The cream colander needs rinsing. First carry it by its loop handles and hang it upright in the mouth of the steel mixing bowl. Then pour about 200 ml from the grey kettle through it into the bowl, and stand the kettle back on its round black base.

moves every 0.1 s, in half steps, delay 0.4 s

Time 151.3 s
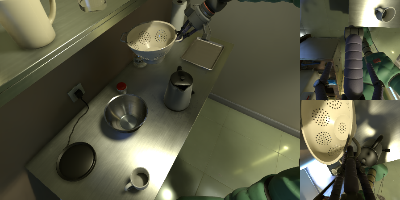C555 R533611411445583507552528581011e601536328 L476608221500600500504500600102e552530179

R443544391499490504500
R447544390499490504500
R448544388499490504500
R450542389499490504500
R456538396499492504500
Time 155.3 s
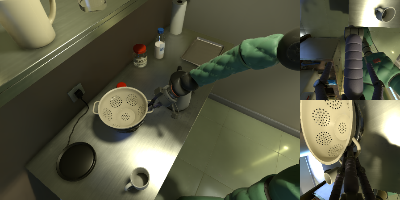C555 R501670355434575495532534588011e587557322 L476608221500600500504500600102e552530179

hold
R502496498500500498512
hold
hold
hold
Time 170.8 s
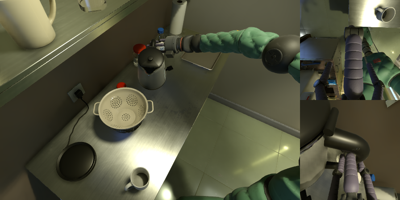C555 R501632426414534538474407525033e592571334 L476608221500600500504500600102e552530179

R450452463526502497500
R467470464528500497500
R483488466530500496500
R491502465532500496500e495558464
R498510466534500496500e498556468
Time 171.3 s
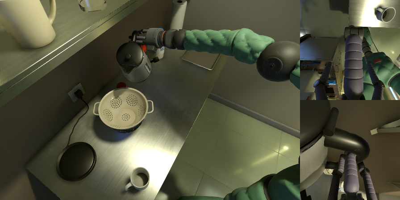C555 R482617421417528548473404508033e584570326 L476609221500600500504500600102e552530179

R497506464532500496500e497540474
R500502467528498497500e499522484
R501498471522500496500e498504490
R502494477516500497500e497496496
R503494483510500498500e496496501
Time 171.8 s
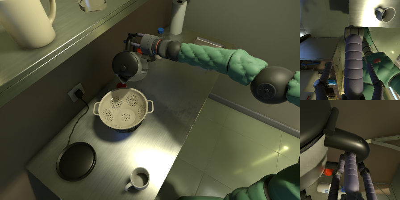C555 R477617414418516555469407481033e583583317 L476608221500600500504500600102e552530179

R502492489506500499500e496494503
Re495498505
hold
hold
hold
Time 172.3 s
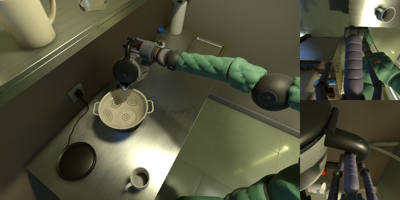C555 R476619409419511557466412468033e584585313 L476608221500600500504500600102e552530179

R502488491502498502500
R502488487504498501500e496496503
R500486480510498498500e498486500
R501484473514498497500e500478500
R500482469518498497500e500480498
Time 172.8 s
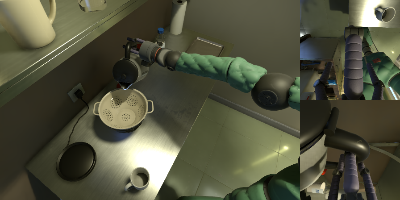C555 R476619409419510557466412467033e584585313 L476608221500600500504500600102e552531179

R500484467520500496500e499482496
R498482468522500496500e497486496
R498480468520500496500e495490497
R498480466520498498500e497490496
R498480466520498498500e496488499
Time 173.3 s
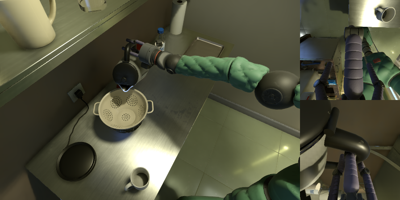C555 R475618405418506557465416458033e584582313 L476608221500600500504500600102e552530179

R500484465522500498500e496488499
R500482465524500496500e494492499
R498482466524500496500e495494497
R497482464524498497500e494496499
R498482466522500498500e494494499
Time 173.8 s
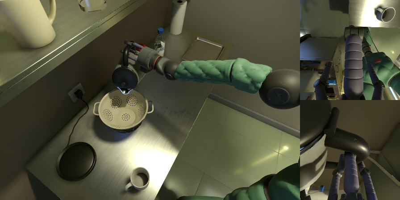C555 R474616398418500557463425446033e585579311 L476608221500600500504500600102e552530179

R498484468522500498500e494494499
R499484474518500497500e494494501
R500484480514498499500e494496503
R502486487e493500505
R503486493506500501500e493500505
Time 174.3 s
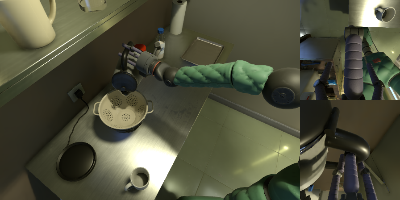C555 R473614392418493557461434436033e585577310 L476608221500600500504500600102e552530179

hold
R503492495506500499500
hold
hold
hold
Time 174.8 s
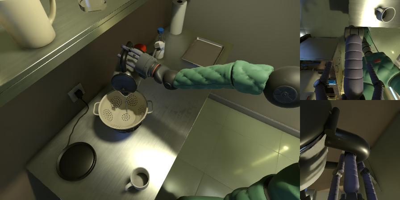C555 R473613389418490556460440431033e585575309 L476608221500600500504500600102e552530179

hold
hold
hold
hold
R504488497
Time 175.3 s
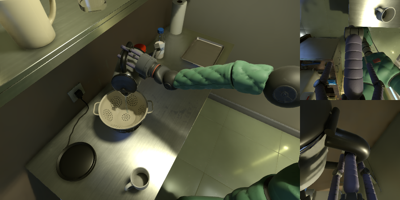C555 R473614389418490556460440430033e585575309 L476608221500600500504500600102e552530179

R504486497
hold
hold
hold
hold
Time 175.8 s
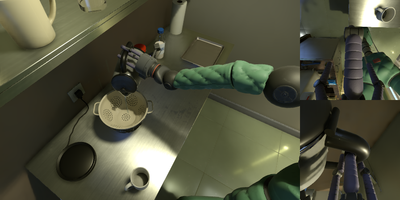C555 R473614389418490556460440430033e585575309 L476608221500600500504500600102e552530179

hold
hold
hold
hold
hold
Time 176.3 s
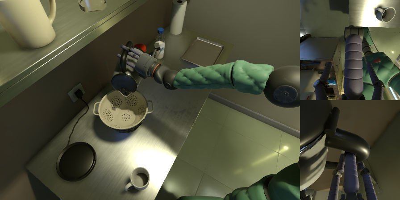C555 R473613389418490556460440430033e585575309 L476608221500600500504500600102e552530179

hold
hold
hold
hold
hold
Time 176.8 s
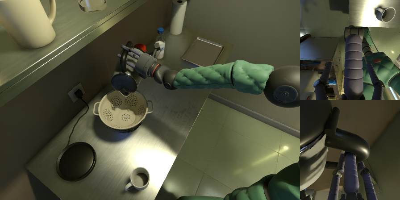C555 R473613389418490556460440430033e585575309 L476608221500600500504500600102e552530179

hold
hold
hold
hold
hold
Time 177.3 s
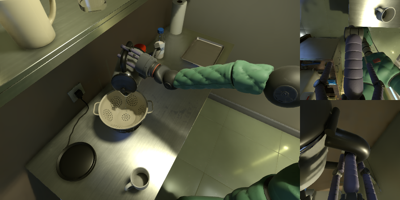C555 R473613389418490556460440430033e585575309 L476608221500600500504500600102e552530179

hold
hold
hold
hold
hold
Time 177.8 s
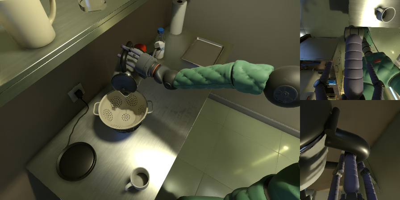C555 R473613389418490556460440430033e585575309 L476608221500600500504500600102e552530179

hold
hold
hold
hold
R504490501500500500500
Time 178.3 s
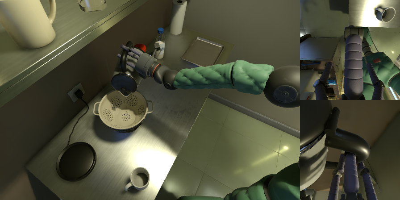C555 R473613389418490556460440430033e585575309 L476608221500600500504500600102e552530179

R506492509494500501500e494492511
R509496525486500503500e492484522
R511500539478500504500e488480533
R514504550471502506500e490482532
R515504556465502507500
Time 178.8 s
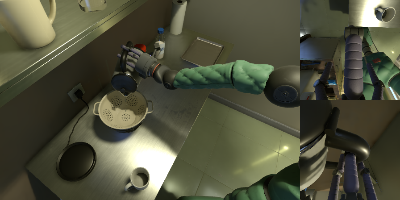C555 R473613389418491556460439431033e585575309 L476608221500600500504500600102e552530179

R515502558461502507500
R515498556459500508500
R516494552458500506500
R514488550458500506500
R513480546459502508500
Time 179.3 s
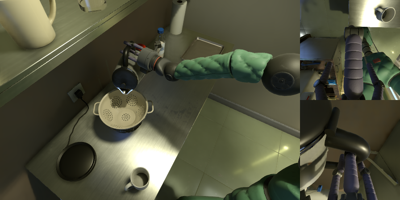C555 R474615398418499557463426445033e584571315 L476608221500600500504500600102e552530179

R512474542459502508500
R511466539457502508500
R510460533457502508500
R501450518459504510500
R488442502463506511500
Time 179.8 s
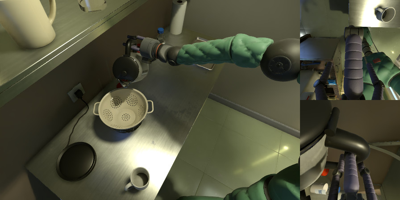C555 R476616411417515554468409476033e583566322 L476608221500600500504500600102e552530179

R467434476467508510500
R450432450473510509500
R435440425478512510500
R430452409478512510500
R436468408480510510500
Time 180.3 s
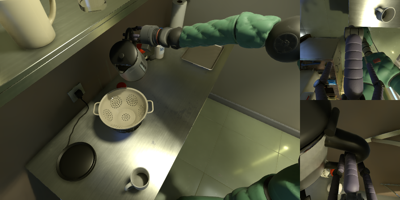C555 R476609416417526549473404505033e583556328 L476608221500600500504500600102e552530179

R446480417483508507500
R453484423487506507500
R453486421487506507500e470578451
R449482414485508509500e468568451
R447486404485510509500e463554454
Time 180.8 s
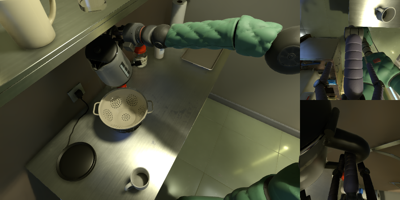C555 R463600402420529552478405521033e579556319 L476608221500600500504500600102e552530179

R443494395483512509500e465534456
R442506387481512510500e460516463
R444520386480512510500e459508467
R448538388478510510500e460506471
R456552394480510510500e462510473
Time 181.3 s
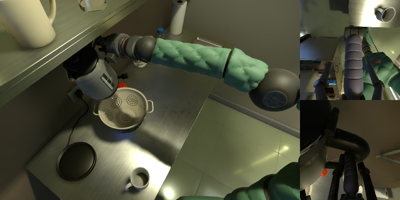C555 R450601382423532555483406530033e574574306 L476608221500600500504500600102e552530179

R461562400480510510500e461514475
R465574401479510508500e457512478
R468586398479508506500e457514478
R472584397479508508500e455510478
R475584399479508508500e453510478
